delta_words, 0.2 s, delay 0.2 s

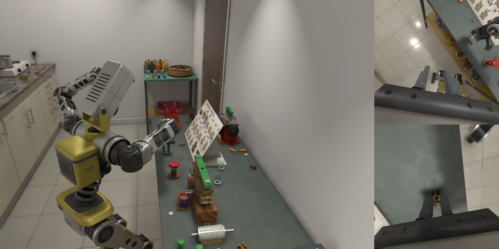R -117 897 1458, 0 100 0, -99 0 -13, 17. L -428 579 1435, 20 95 23, 76 0 -65, 35. Base. Camera 911, 1 43 90, 100 -2 0

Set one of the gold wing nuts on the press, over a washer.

R up 32 close 5 B500500500
